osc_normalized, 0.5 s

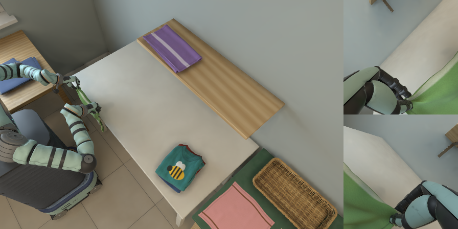R 455 -114 97, 15 6 -99, 98 9 15, 1, tips 12 30 105, 14 43 105, 4 44 105. L 453 115 97, 15 -6 -99, -99 3 -15, 1, tips 13 -28 105, 20 -41 105, 3 -42 105. Base. Camera 330 -950 1276, 33 40 -86, 77 -63 0

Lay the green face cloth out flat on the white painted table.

[0.270, 0.002, -0.161, -0.001, 0.040, 0.000, 1.00, 0.000, 0.000, 0.000, 0.000, 0.000, 0.000, 0.000, 0.000, 0.000, 0.269, -0.003, -0.163, 0.006, 0.031, 0.002, 1.00, 0.000, 0.000, 0.000, 0.000, 0.000, 0.000, 0.000, 0.000, 0.000, 0.000, 0.000, 0.000]
